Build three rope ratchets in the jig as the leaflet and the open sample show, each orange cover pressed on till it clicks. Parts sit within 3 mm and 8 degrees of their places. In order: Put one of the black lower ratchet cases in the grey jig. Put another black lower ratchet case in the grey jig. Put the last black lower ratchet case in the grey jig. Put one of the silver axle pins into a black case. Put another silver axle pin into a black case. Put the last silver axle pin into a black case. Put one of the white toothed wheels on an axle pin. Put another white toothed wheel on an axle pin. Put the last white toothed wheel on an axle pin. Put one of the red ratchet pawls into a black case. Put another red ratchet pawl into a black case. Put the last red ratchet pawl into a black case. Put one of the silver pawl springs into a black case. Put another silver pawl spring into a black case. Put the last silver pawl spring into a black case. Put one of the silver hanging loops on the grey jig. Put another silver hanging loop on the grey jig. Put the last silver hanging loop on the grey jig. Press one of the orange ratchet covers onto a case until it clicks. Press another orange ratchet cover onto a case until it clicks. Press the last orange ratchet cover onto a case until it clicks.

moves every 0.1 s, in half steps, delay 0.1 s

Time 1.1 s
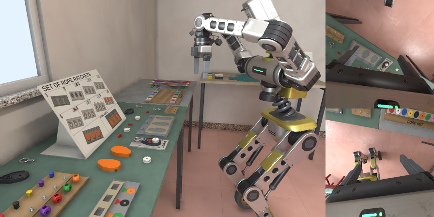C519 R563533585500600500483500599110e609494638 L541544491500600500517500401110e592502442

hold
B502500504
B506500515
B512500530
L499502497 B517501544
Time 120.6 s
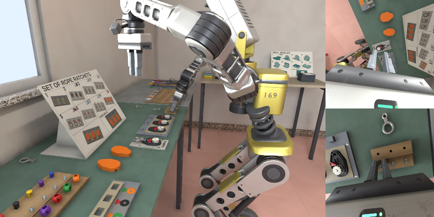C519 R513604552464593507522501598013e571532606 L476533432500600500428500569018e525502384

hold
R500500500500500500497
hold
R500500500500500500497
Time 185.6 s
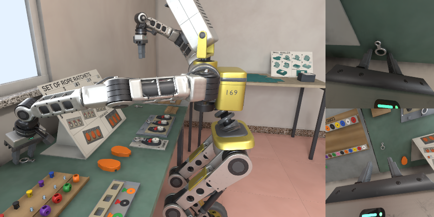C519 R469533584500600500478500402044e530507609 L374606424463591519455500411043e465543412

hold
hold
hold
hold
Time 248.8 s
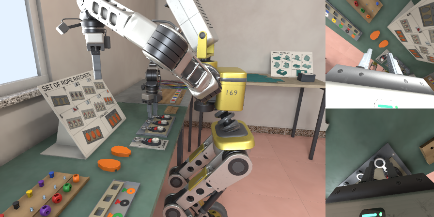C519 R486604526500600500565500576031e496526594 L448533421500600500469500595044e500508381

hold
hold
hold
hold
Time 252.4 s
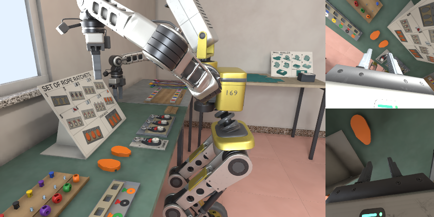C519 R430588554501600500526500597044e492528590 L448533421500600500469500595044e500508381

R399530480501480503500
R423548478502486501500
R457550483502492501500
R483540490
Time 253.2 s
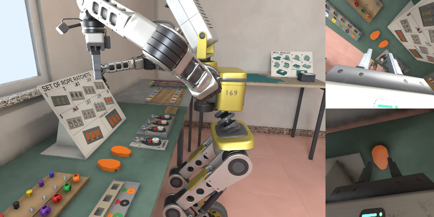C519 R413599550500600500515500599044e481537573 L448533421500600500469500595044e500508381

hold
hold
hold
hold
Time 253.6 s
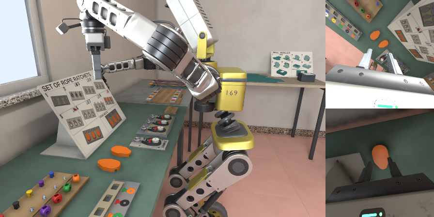C519 R413599550500600500515500599044e481537574 L448533421500600500469500595044e500508381

hold
hold
hold
hold
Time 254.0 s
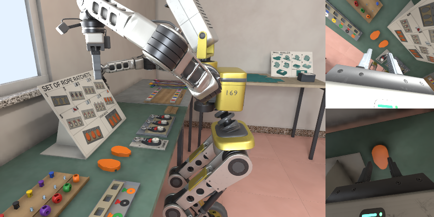C519 R413599550500600500515500599044e481537574 L448533421500600500469500595044e500508381

hold
hold
hold
hold
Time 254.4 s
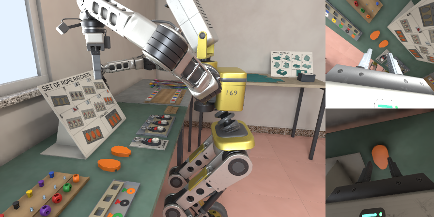C519 R413599550500600500515500599044e481537574 L448533421500600500469500595044e500508381

hold
hold
hold
hold
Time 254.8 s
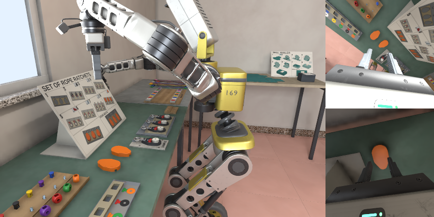C519 R413599550500600500515500599044e481537574 L448533421500600500469500595044e500508381

hold
hold
hold
hold
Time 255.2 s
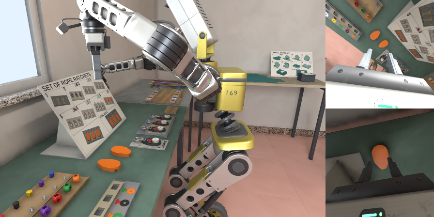C519 R413599550500600500515500599044e481537574 L448533421500600500469500595044e500508381

hold
R500500500500500500518
hold
hold
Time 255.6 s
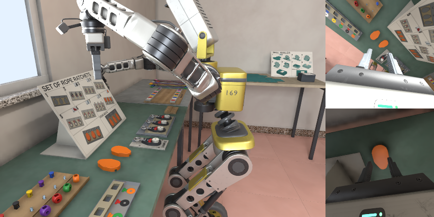C519 R413599550500600500515500599044e481537574 L448533421500600500469500595044e500508381

hold
hold
hold
hold
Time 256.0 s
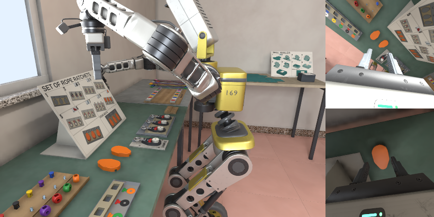C519 R413599550500600500515500599062e481537574 L448533421500600500469500595044e500508381

R499504502
R500512504
R499518506
R501520507
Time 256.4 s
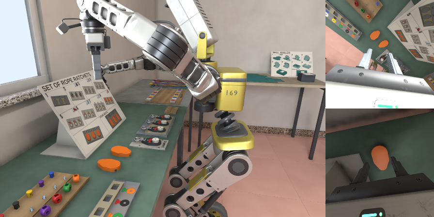C519 R413601551500600500515500599062e481537574 L448533421500600500469500595044e500508381

R500520504
R499522502
R500520500
R501516498
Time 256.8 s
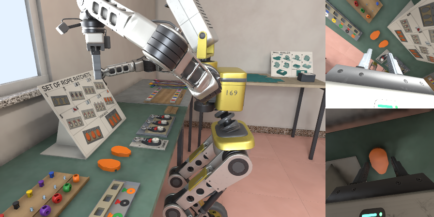C519 R413605551500600500515500599062e481540574 L448533421500600500469500595044e500508381

R500510500
hold
hold
hold
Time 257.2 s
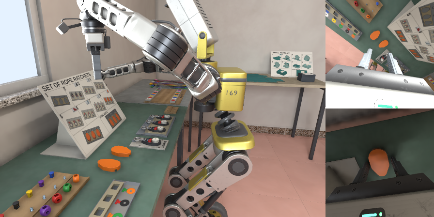C519 R413607551500600500515500599062e481541573 L448533421500600500469500595044e500508381

hold
hold
hold
hold
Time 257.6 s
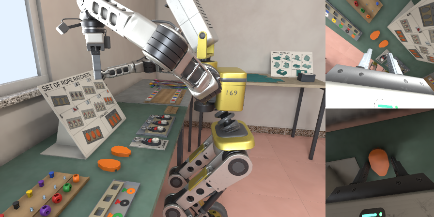C519 R413607551500600500515500599062e481541573 L448533421500600500469500595044e500508381

hold
hold
hold
hold
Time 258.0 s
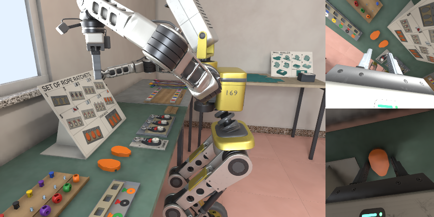C519 R413607551500600500515500599062e481541573 L448533421500600500469500595044e500508381

hold
hold
hold
hold
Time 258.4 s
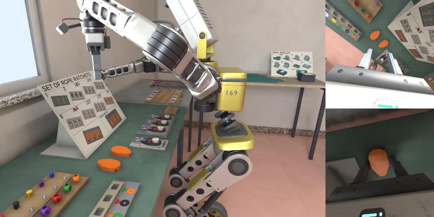C519 R413607551500600500515500599062e481541573 L448533421500600500469500595044e500508381

hold
hold
hold
hold
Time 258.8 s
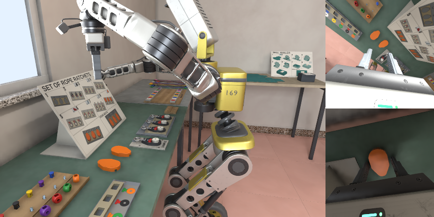C519 R413607551500600500515500599062e481541574 L448533421500600500469500595044e500508381

hold
R500500500500500500460
R500500500500500500460
R500500500500500500460
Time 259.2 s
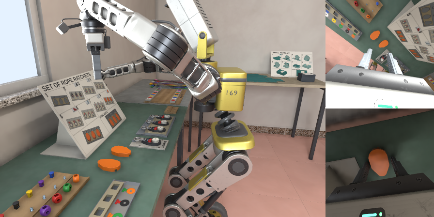C519 R413607551500600500515500599050e481541574 L448533421500600500469500595044e500508381

R500500500500500500490
R500500500500500500490
R500490500500500500490
R500474500
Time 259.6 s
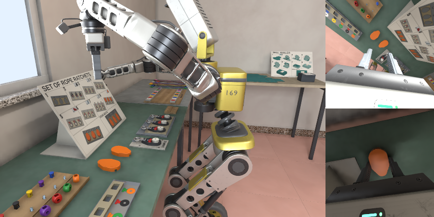C519 R413607551500600500515500599049e481541574 L448533421500600500469500595044e500508381

R506452501500504500500
R514434503500512500500
R541428516500536500500
R576436533500564500500e556440584
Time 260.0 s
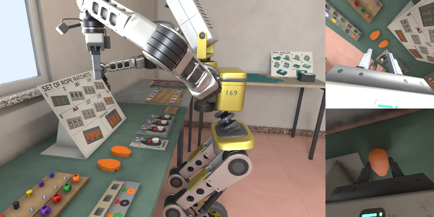C519 R415596552500600500522500598049e482536576 L448533421500600500469500595044e500508381

R602456543500586500500e574448598
R614478543498598499500
R613496524498602499500
R607500500499602497500
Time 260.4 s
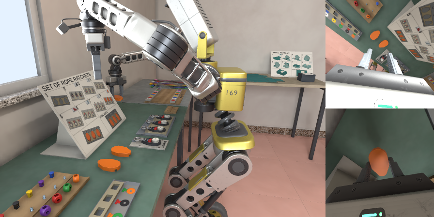C519 R436588560499600500576501565049e496526595 L448533421500600500469500595044e500508381

R599502470499602497500
R591502448499602497500e528478516
R584502428498600499500
R577500415500596500500
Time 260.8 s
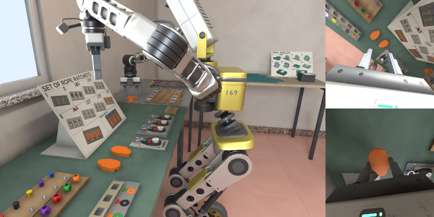C519 R457588553500600500600500497049e507523604 L448533421500600500469500595044e500508381

R573502410500594500500e482462467
R571500409498594499500e478454458
R571500409498594499500e472454448
R572500407498594499500e466456438
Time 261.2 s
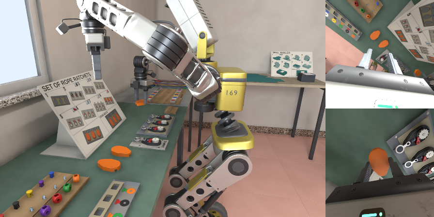C519 R473588534499600500576501435049e504515598 L448533421500600500469500595044e500508381

R572502407498596499500e466454426
R572506407498594499500e467454415
R569514413498590499500e470458406
R560528421498582499500
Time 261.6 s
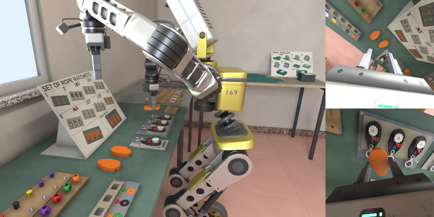C519 R490589512500600500510500400049e495502577 L448533421500600500469500595044e500508381

R548538438498566499500
R528542463500538500500
R511536484500516500500
R503520495498506499500
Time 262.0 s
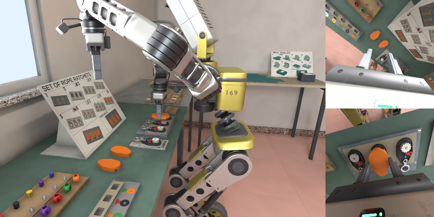C519 R497597504500600501479501402049e491500563 L448533421500600500469500595044e500508381

hold
hold
hold
hold
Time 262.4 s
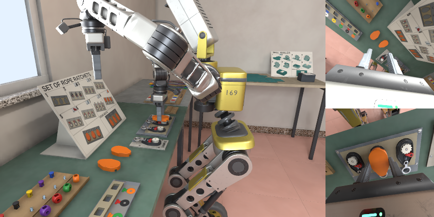C519 R497598503500600500477500403049e490501562 L448533421500600500469500595044e500508381

hold
hold
hold
hold
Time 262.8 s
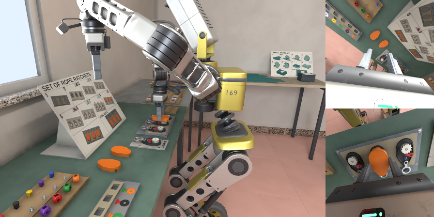C519 R497598503500600500477500403049e490501562 L448533421500600500469500595044e500508381

hold
hold
hold
hold
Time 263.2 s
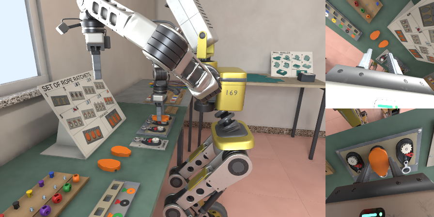C519 R497598503500600500477500403049e490501562 L448533421500600500469500595044e500508381

hold
hold
hold
hold
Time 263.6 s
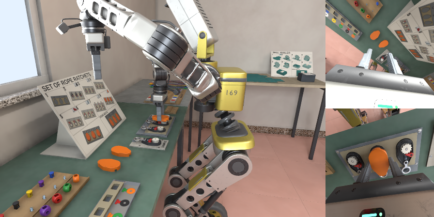C519 R497598503500600500477500403049e490501562 L448533421500600500469500595044e500508381

hold
hold
hold
hold
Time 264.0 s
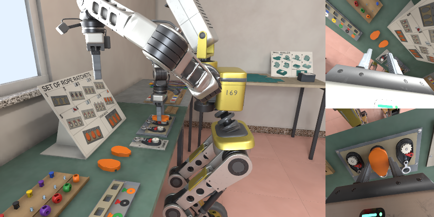C519 R497598503500600500477500403049e490501562 L448533421500600500469500595044e500508381

hold
hold
hold
hold
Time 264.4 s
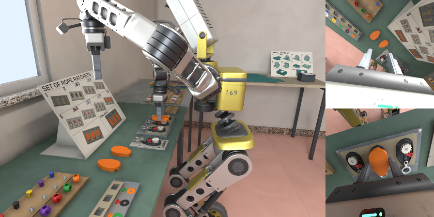C519 R497598503500600500477500403049e490501562 L448533421500600500469500595044e500508381

hold
hold
hold
hold
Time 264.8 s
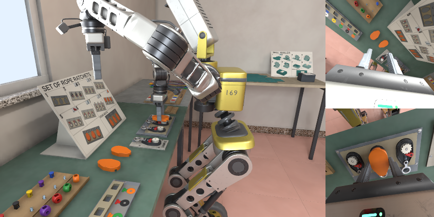C519 R497598503500600500477500403049e490501562 L448533421500600500469500595044e500508381

hold
hold
hold
hold
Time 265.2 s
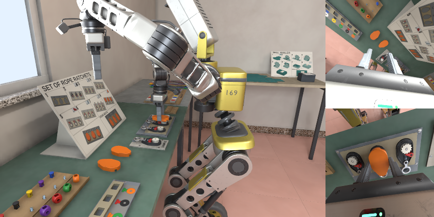C519 R497598503500600500477500403049e490501562 L448533421500600500469500595044e500508381

hold
hold
hold
hold
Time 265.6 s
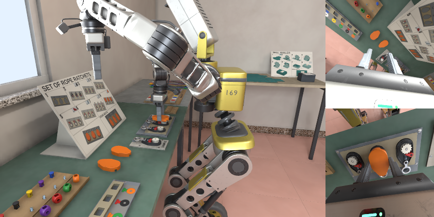C519 R497598503500600500477500403049e490501562 L448533421500600500469500595044e500508381

hold
hold
hold
hold
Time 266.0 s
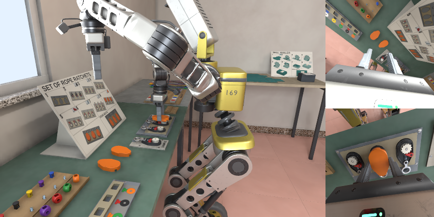C519 R497598503500600500477500403049e490501562 L448533421500600500469500595044e500508381

hold
hold
hold
hold
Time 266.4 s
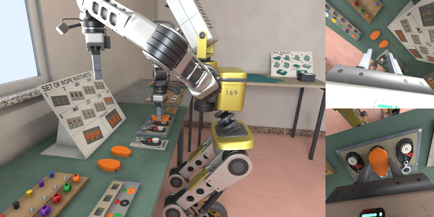C519 R497598503500600500477500403049e490501562 L448533421500600500469500595044e500508381

hold
hold
hold
hold
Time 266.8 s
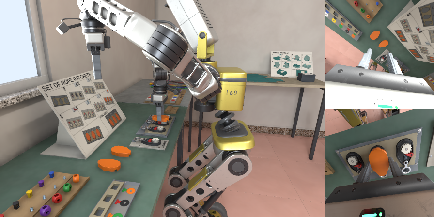C519 R497598503500600500477500403049e490501562 L448533421500600500469500595044e500508381

hold
hold
hold
hold
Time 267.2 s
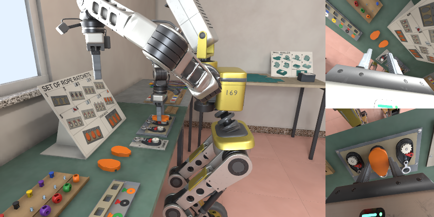C519 R497598503500600500477500403049e490501562 L448533421500600500469500595044e500508381

hold
hold
hold
hold
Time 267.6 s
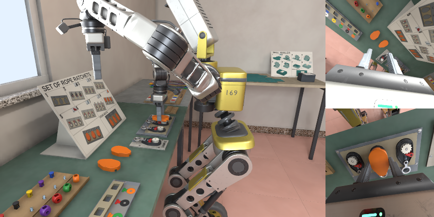C519 R497598503500600500477500403049e490501562 L448533421500600500469500595044e500508381

hold
hold
hold
hold
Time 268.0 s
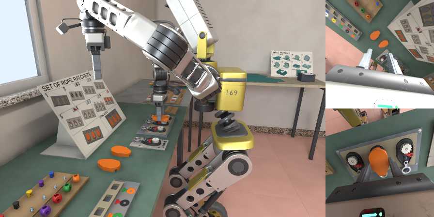C519 R497598503500600500477500403049e490501562 L448533421500600500469500595044e500508381

hold
hold
hold
hold
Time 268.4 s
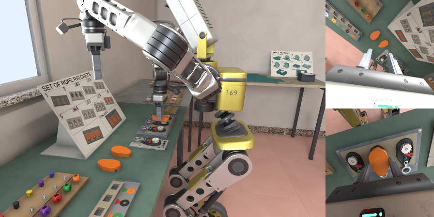C519 R497598503500600500477500403049e490501562 L448533421500600500469500595044e500508381

hold
hold
hold
hold
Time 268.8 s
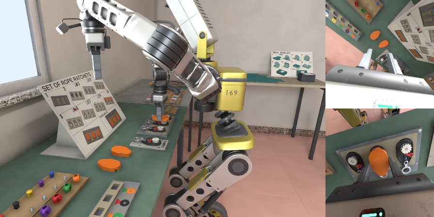C519 R497598503500600500477500403049e490501562 L448533421500600500469500595044e500508381

hold
R499504502
R498508503500498500500
R499510502
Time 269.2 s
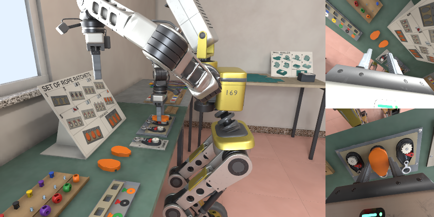C519 R497599504500600500478500402049e490502562 L448533421500600500469500595044e500508381

R500512500
R500514500
R500514500
R500512500
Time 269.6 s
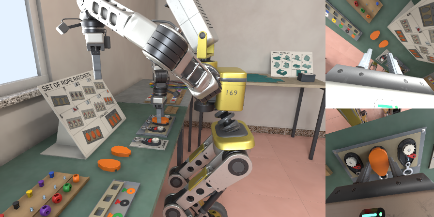C519 R497602504500600500478500402049e489503561 L448533421500600500469500595044e500508381

R500510500
R500506500
hold
hold
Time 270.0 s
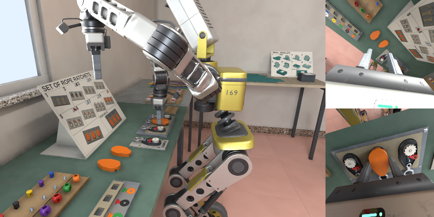C519 R497603504500600500478500402049e488504560 L448533421500600500469500595044e500508381

hold
hold
hold
hold
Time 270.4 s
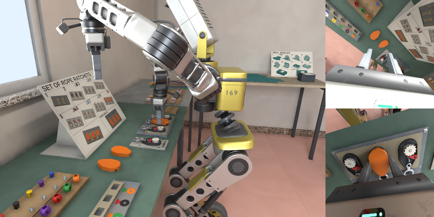C519 R497603504500600500478500402049e488504560 L448533421500600500469500595044e500508381

hold
hold
hold
hold
